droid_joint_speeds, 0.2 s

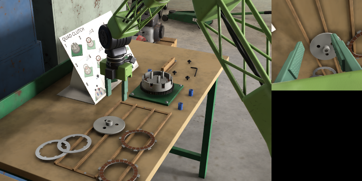R joints 1 43 88 0 48 67, 943 -19 92, 0 -1 -100, -93 -38 0, 59. Torso joints 578. Base. Camera -67 646 765, 71 -53 -47, -60 -80 1

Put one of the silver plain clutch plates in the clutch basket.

[-0.26, -0.04, 0.21, 0.03, -0.19, 0.65, 0.43, 0.000, 0.000, 0.000, 0.00]
